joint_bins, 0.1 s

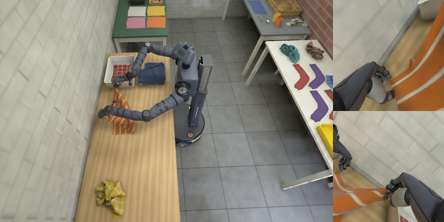R joints 99 11 -99 88 37 -67 86, 661 67 168, 41 6 -91, 90 12 42, 0, tips 16 49 121, 22 57 125, 4 53 124, -13 51 122, -28 53 109. L joints 82 38 -83 51 92 -53 -13, 734 309 46, -1 0 -100, -92 39 1, 32, tips 15 -24 124, 21 -70 125, 4 -71 125, -13 -72 122, -27 -74 110. Torso joints 588. Base. Camera 152 1093 1423, 3 -53 -85, -100 -4 -1

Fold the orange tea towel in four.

128 128 128 128 128 128 128 0 128 128 128 128 128 128 128 128 128 128 128 128 128 128 128 127 123 128 121 128 128 126 92 128 128 128 128 128 128 128 128 128 128 128 128 128 128 128 128 128 128 128
